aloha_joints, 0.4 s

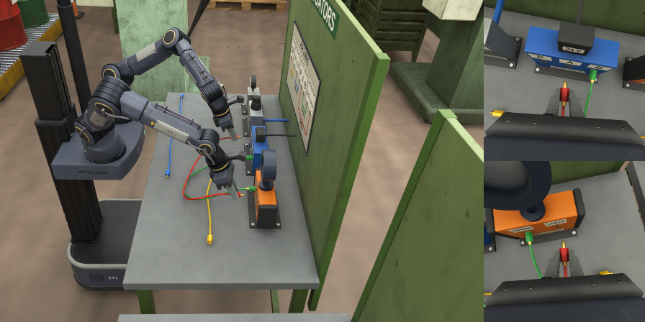R joints 38 32 20 81 -32 40 -2, 575 -453 120, 42 -5 -91, -11 -99 0, 17. L joints -23 63 28 67 -66 65 73, 580 -111 120, 41 4 -91, 9 -100 0, 17. Torso joints 493. Base. Camera 516 -1434 1027, 6 79 -62, 100 -4 5
[-0.410, 1.092, 0.496, 1.175, -1.156, 1.138, 1.281, 0.15, 0.663, 0.552, 0.357, 1.419, -0.553, 0.696, -0.037, 0.15, 0.493, 0.000, 0.000, 0.000]

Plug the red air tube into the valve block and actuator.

[-0.359, 1.186, 0.493, 1.152, -1.226, 1.035, 1.213, 0.00, 0.673, 0.691, 0.369, 1.355, -0.572, 0.640, -0.144, 0.00, 0.492, 0.000, 0.000, 0.000]
